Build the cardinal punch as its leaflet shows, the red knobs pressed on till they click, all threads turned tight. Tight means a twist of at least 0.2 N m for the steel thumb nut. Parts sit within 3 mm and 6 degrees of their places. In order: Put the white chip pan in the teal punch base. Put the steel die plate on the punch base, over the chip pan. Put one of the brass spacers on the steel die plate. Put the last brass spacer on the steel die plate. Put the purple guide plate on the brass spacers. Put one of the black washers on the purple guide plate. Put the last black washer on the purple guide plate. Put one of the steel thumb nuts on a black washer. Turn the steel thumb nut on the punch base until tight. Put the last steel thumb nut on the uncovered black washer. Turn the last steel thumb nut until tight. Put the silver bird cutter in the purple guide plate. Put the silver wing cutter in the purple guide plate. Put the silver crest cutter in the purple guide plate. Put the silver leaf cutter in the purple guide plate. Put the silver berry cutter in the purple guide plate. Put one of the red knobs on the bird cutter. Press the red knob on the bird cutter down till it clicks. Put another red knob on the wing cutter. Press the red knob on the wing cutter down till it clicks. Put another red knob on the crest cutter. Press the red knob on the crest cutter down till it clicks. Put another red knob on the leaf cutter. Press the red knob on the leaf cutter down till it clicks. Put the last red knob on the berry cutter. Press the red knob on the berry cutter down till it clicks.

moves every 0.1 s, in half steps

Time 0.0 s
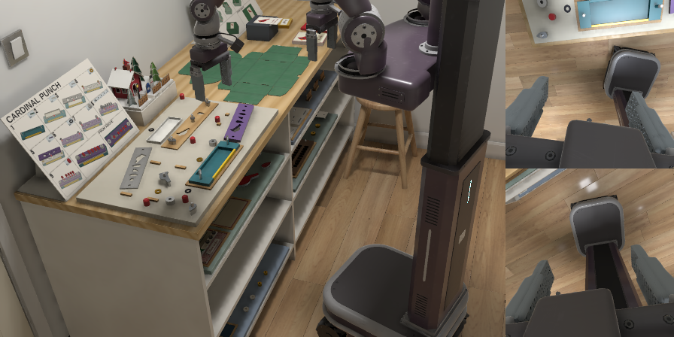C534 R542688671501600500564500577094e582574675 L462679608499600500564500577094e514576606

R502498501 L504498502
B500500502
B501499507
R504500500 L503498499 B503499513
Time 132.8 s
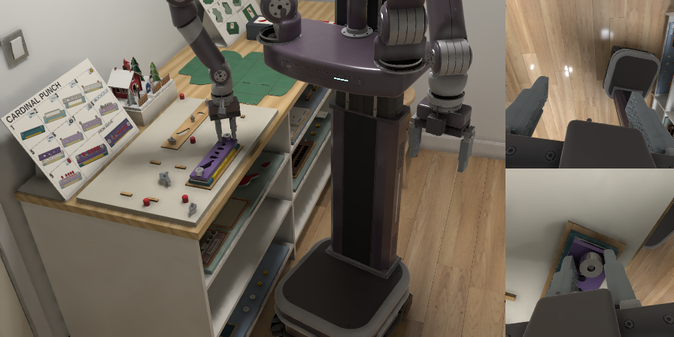C534 R464748658500600500596500529034e443624656 L584679509500600499421500561094e585577561

R501498503500388500500
R501500503500388500500
R502500501500388500500
R502498501500388500500
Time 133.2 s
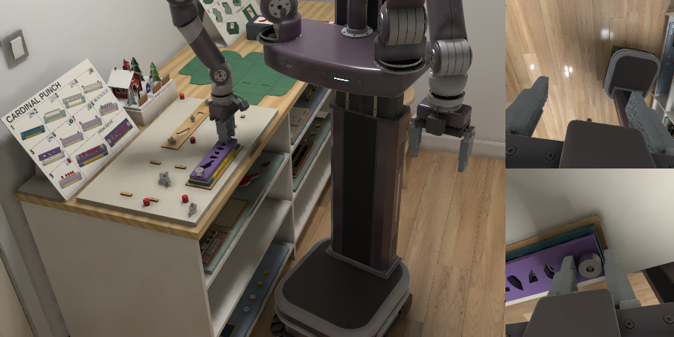C534 R465748658500600500543500590034e444624657 L584679509500600499421500561094e585577561

R499498502500390500500e495500498 Le500502500
R499498502499390502500
R502500501499388502500
R502500501502388501500
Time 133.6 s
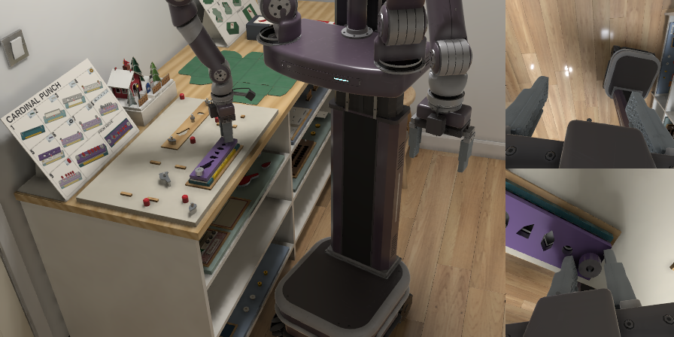C534 R464748658500600499464501593034e443624657 L584679509500600499421500561094e585577561

R502498501502388501500
R502498501500388500500
R501498503500388500500
R501500503500388500500
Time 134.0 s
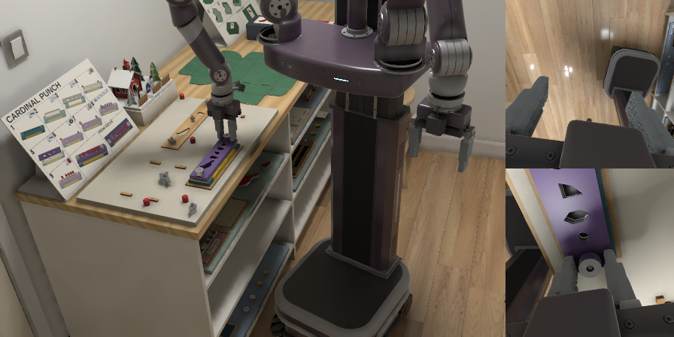C534 R464748658500600500407500536034e443624657 L584679509500600499421500561094e585577561

R499500502500390500500
R502498501499388502500
R502498501499388502500
R502500501502390501500
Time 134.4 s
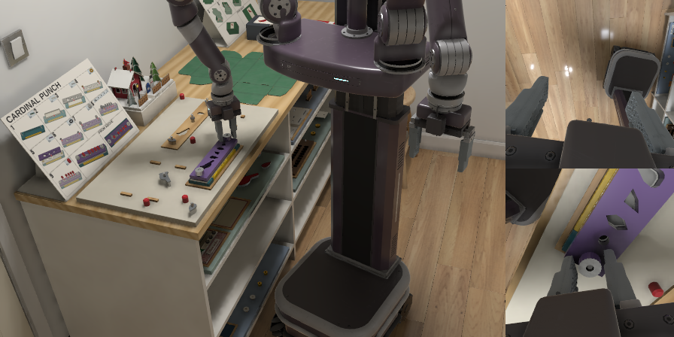C534 R464748658500600499410500457034e444624657 L584679509500600499421500561094e585577561

R499500502502388501500
R499498502500386500500
R501498503500396500500
R502498501499434502500
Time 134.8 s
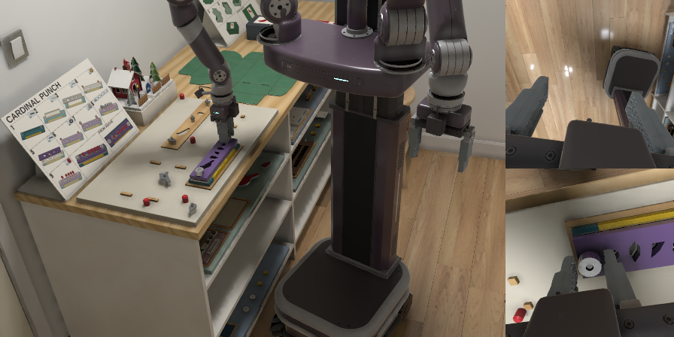C534 R464748658501600500469500405034e444624656 L584679509500600499421500561094e585577561

hold
hold
R501500503500500500466
hold
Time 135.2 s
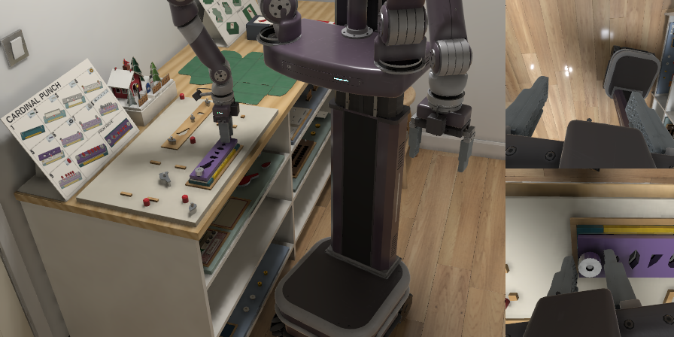C534 R464748658500600500479500402026e444624656 L584679509500600499421500561094e585577561

hold
hold
R500498500500508500500
R500498500500546500500
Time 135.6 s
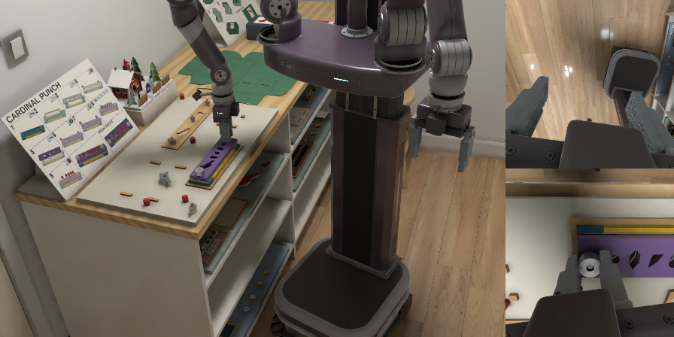C534 R464748658500600500477500403024e444624656 L584679509500600499421500561094e585577561

R500498500500588500500
R500498500498608499500e493502501 Le500502500
R500498500498612499500
R500498500498610499500
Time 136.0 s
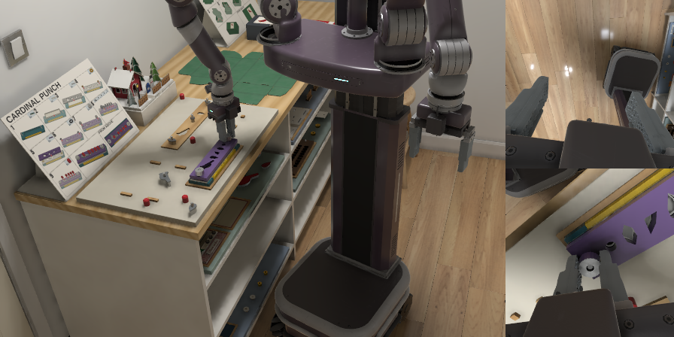C534 R464748658500600500419500441024e443624656 L584679509500600499421500561094e585577562

R500498500498612499500
R500498500500612500500
R500498500500612500500
R500498500498610499500
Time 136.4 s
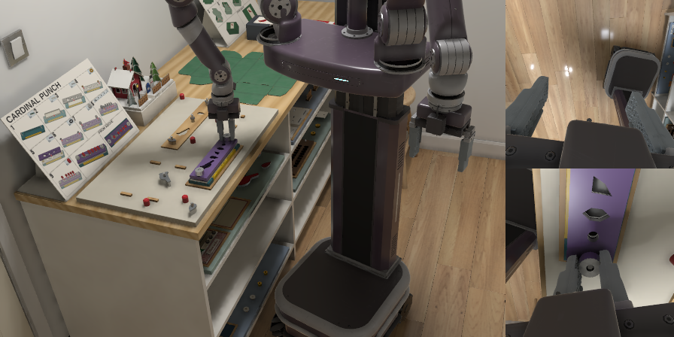C534 R465748658500600500402500520024e443624656 L584679509500600499421500561094e585577562

R500498500498610499500
R500498500498610499500
R500498500498610499500
R499498502498614499500
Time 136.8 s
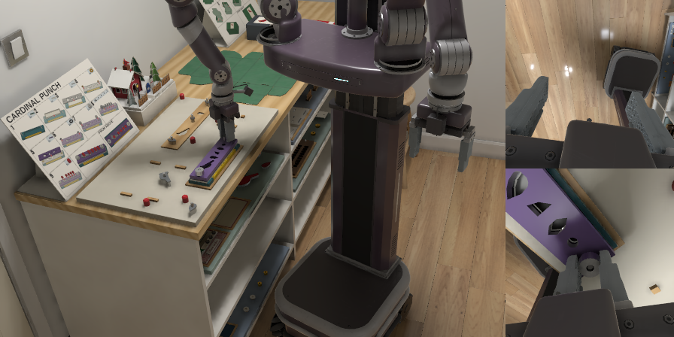C534 R465748658500600500448500585024e443624656 L584679509500600499421500561094e585577562

R499498502498612499500
R499498502498612499500
R499498502498612499500
R499498502498612499500
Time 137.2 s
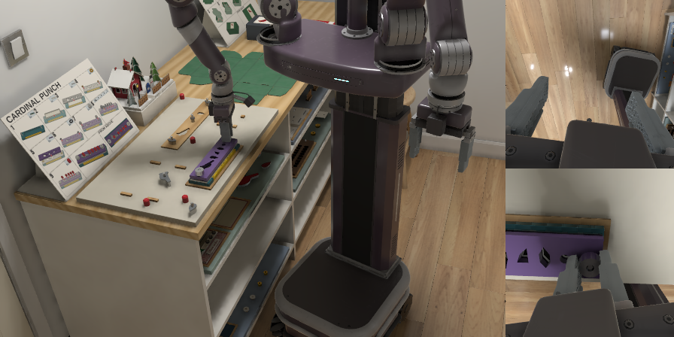C534 R465748658501600500527500596024e443624656 L584679509500600499421500561094e585577562

R499498502500612500500
R499498502499612502500
R499498502499612502500
R499498502500612500500
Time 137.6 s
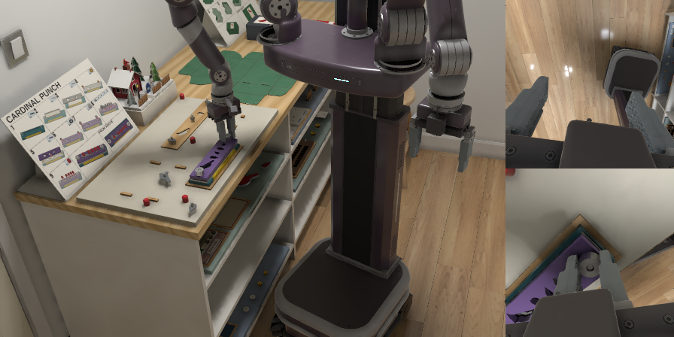C534 R465748658501600500589499546024e443624656 L584679509500600499421500561094e585577562

R499498502500612500500
R499498502500614500500
R499498502500612500500
R499498502500612500500
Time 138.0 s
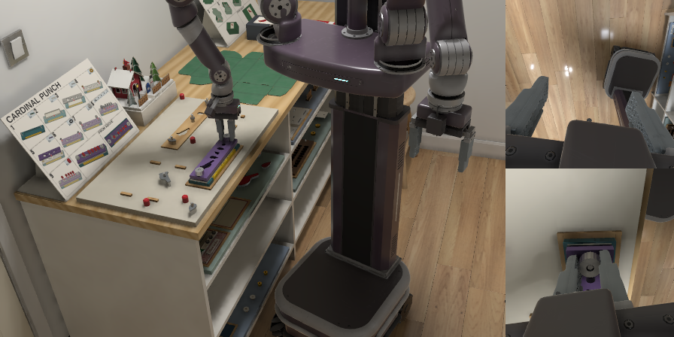C534 R464748658500600500594500466024e443624656 L584679509500600499421500561094e585577562

R499498502500612500500
R501498503500610500500
R501498503500604500500
R501498503500566500500
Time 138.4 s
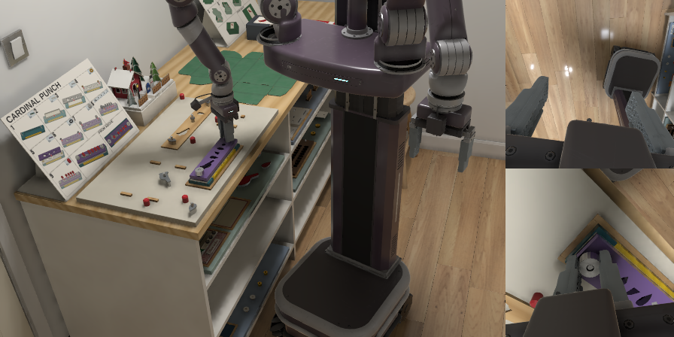C534 R464748658500600500541500409024e443624656 L584679509500600499421500561094e585577562

hold
R501498503500504500500
hold
R501498503500500500510
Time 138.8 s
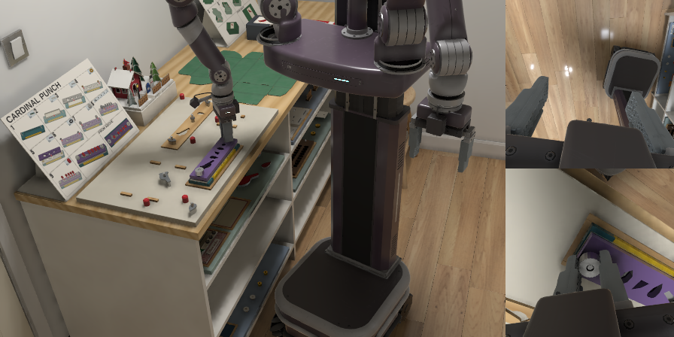C534 R464748658500600500530500405024e443624656 L584679509500600499421500561094e585577562

hold
hold
R502500501
R502500501500492500500
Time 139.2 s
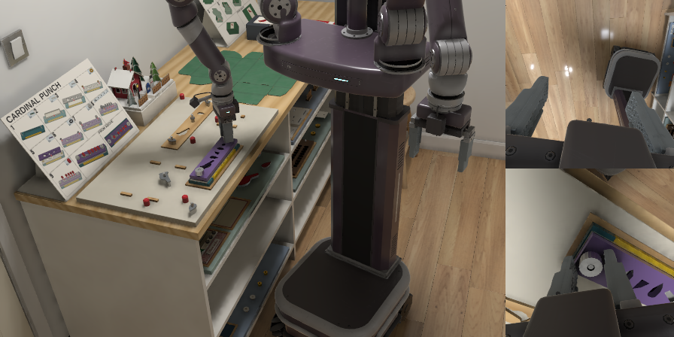C534 R464748658500600500530500405034e443624656 L584679509500600499421500561094e585577562

R502498501500456500500
R502498501500418500500
R502500501500398500500
R502500501500392500500
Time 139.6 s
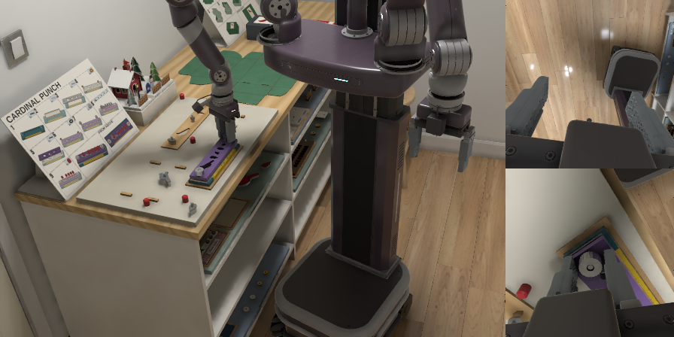C534 R464748658500600500572500431034e443624656 L584679509500600499421500561094e585577562

R501498503500392500500
R501498503500394500500
R502498501500394500500
R500498500500392500500
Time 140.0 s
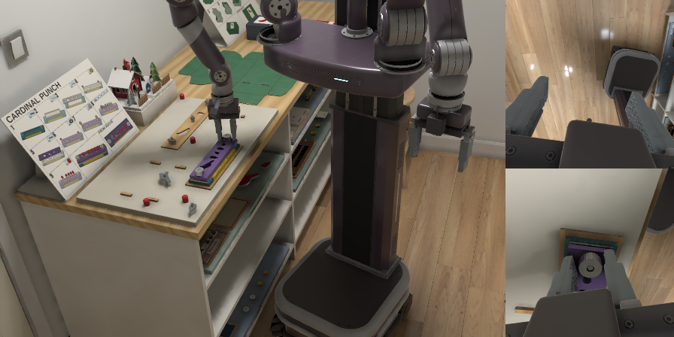C534 R465748658500600500600500502034e444624656 L584679509500600499421500561094e585577562

R499498502500392500500
R499500502500392500500e492502503 Le500502500
R502500501500392500500
R502500501500394500500
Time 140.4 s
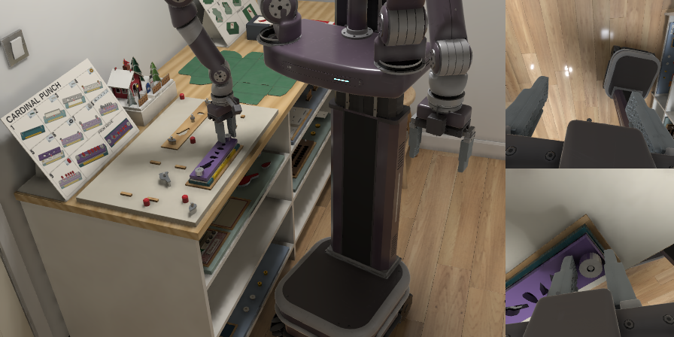C534 R464748658500600500568500573034e443624656 L584679509500600499421500561094e585577562

R501498503500394500500
R501498503500394500500
R502498501500394500500
R502500501500400500500
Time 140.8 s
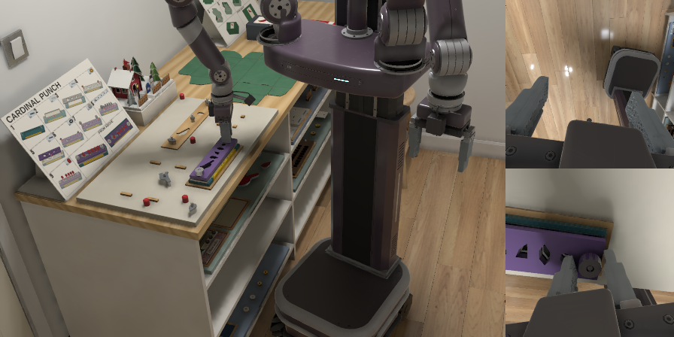C534 R464748658500600500497500600034e443624656 L584679509500600499421500561094e585577562

R502500501500436500500
hold
R499498502
R499498502500500500466
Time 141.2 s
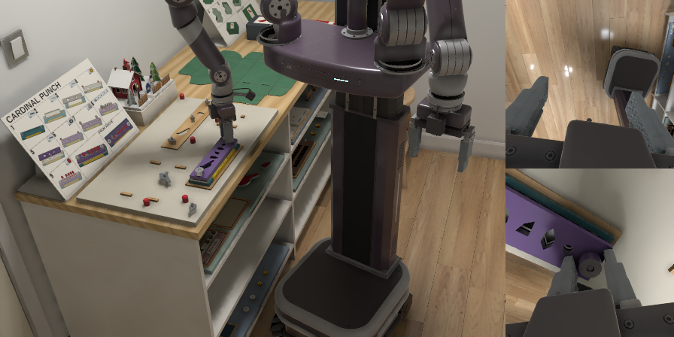C534 R464748658500600500469500595034e443624656 L584679509500600499421500561094e585577562

hold
hold
hold
R502498501500508500500
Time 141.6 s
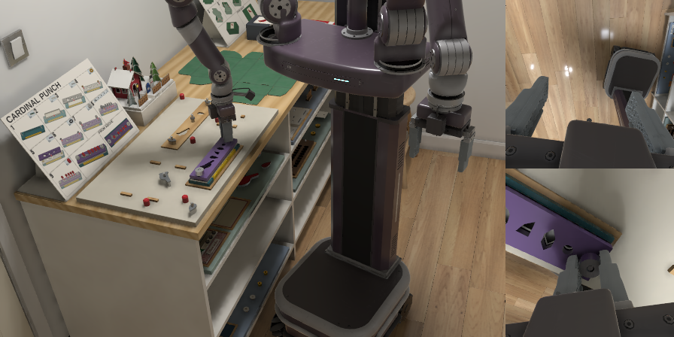C534 R464748658500600500469500595024e443624656 L584679509500600499421500561094e585577562

R502498501500546500500
R502498501500586500500
R502500501500604500500
R502500501500606500500
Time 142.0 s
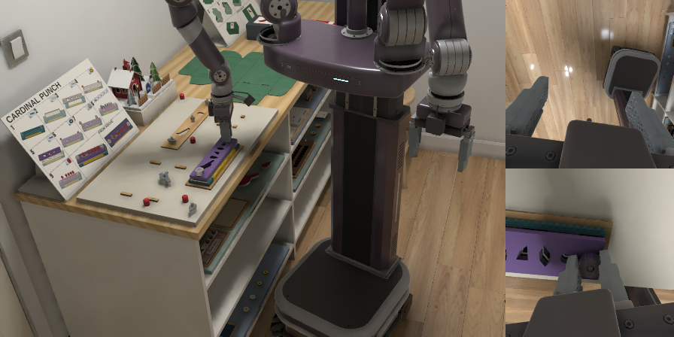C534 R464748658500600500520500598024e443624656 L584679509500600499421500561094e585577562

R502498501500610500500
R502498501500610500500
R502498501500610500500
R502498501500610500500
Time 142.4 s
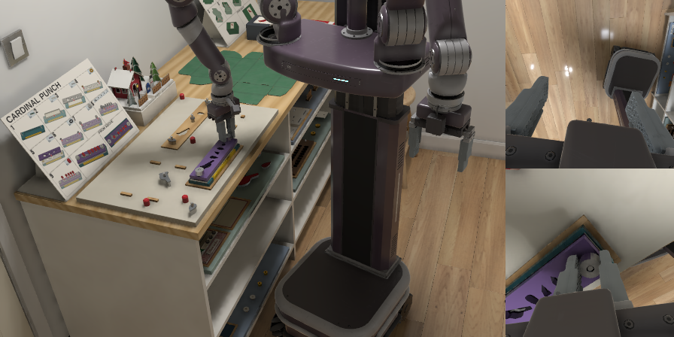C534 R464748658500600500584500554024e443624656 L584679509500600499421500561094e585577562

R500498500500610500500
R500498500500606500500
R500498500500588500500
R500498500500566500500
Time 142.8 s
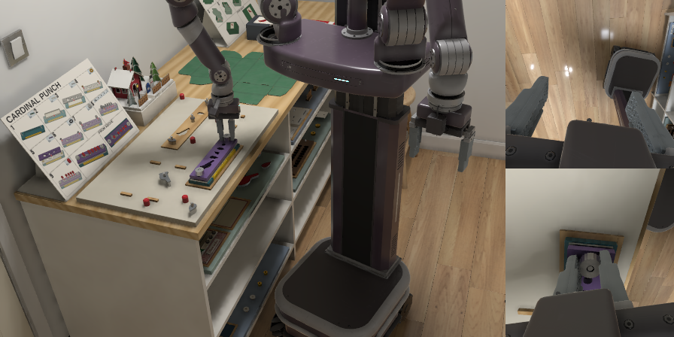C534 R465748658500600500599500483024e443624656 L584679509500600499421500561094e585577562

R500498500500558500500
R500498500500556500500
R500498500500556500500
R500500500499552502500
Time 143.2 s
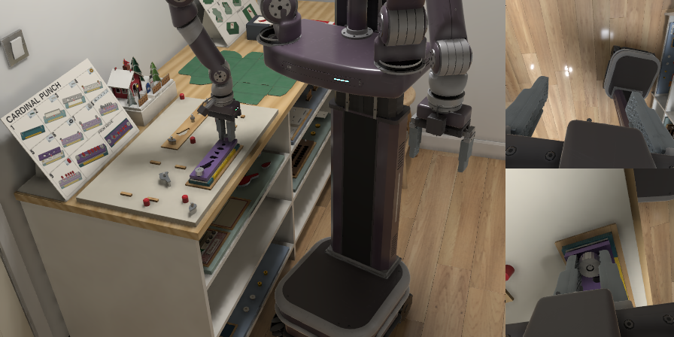C534 R464748658501600500583500445024e443624656 L584679509500600499421500561094e585577562

R501500503499532502500
hold
hold
R501500503500522500500
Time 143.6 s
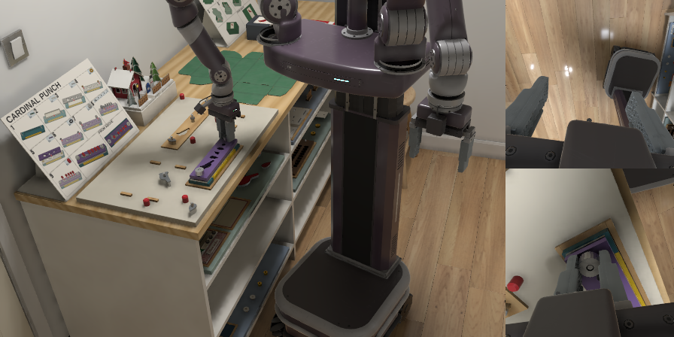C534 R464748658500600500575500434024e443624656 L584679509500600499421500561094e585577562

R501500503500538500500
R502500501500528500500
R502498501500512500500
hold
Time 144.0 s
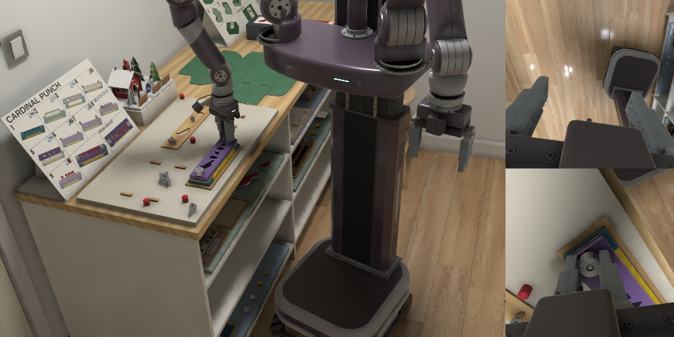C534 R464748658500600500564500423024e443624656 L584679509500600499421500561094e585577562

hold
R501498503500504500510
hold
hold
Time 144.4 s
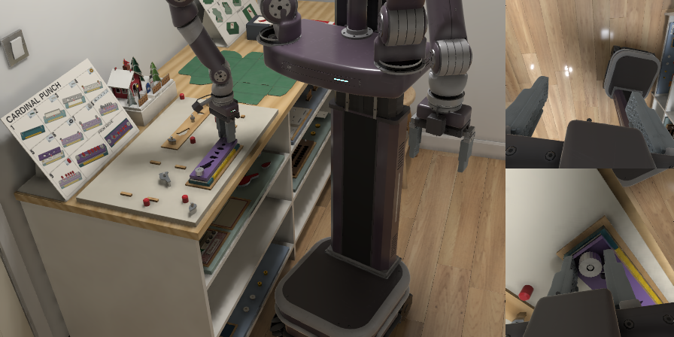C534 R464748658500600500563500422034e443624656 L584679509500600499421500561094e585577562

hold
R500488500500500500500
R499466497500498500500
R481458483500478500500
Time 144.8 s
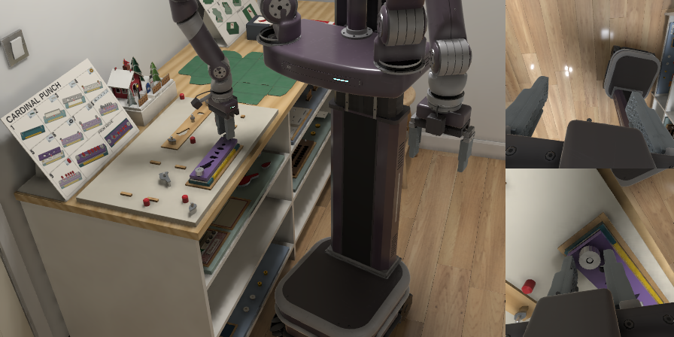C534 R464744657500600500564500423034e444621656 L584679509500600499421500561094e585577562

R452470456500446500500
R427486434500422500500
R414496424500410500500
R410500422498406499500
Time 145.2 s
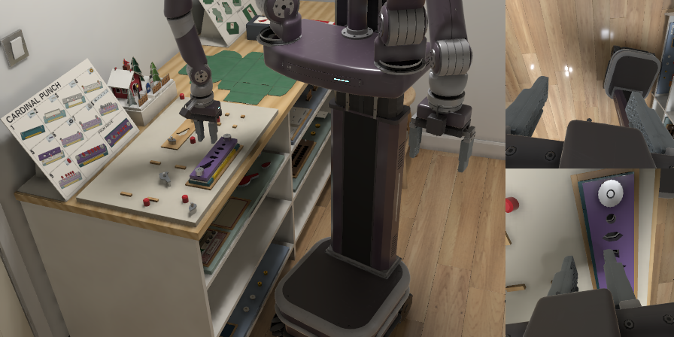C534 R448741643500600500596500471034e446614644 L584679509500600499421500561094e585577562

R411500425498406499500
R413500426500406500500e504512462 Le500498500
R414500424499406502500e500520465
R420502425497410501500e493526466 Le499502502
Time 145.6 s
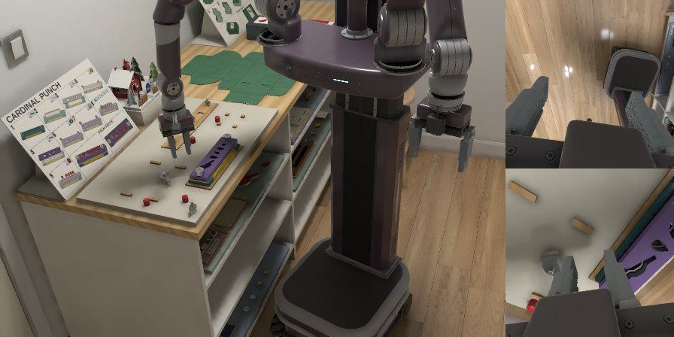C534 R429742627500600500592499540034e446616636 L584679509500600499421500561094e585577562

R422504430497416501500
R439512446499434502500
R467524472499464502500
R487526490499486502500
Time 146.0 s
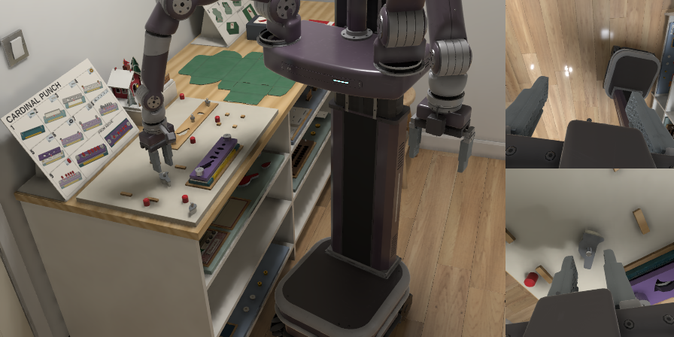C534 R418746617500600500569499572034e444624630 L584679509500600499421500561094e585577562

hold
hold
hold
R501498503500500500500
hold
